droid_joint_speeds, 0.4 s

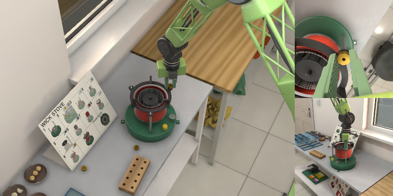R joints 14 40 114 0 26 36, 762 -174 172, -1 0 -100, -77 -64 0, 20. Torso joints 609. Base. Camera 246 886 1445, 33 -57 -75, -86 -51 0

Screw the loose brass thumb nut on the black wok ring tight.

[0.00, 0.00, 0.00, 0.01, 0.00, 1.52, 0.91, 0.000, 0.000, 0.000, 0.000]
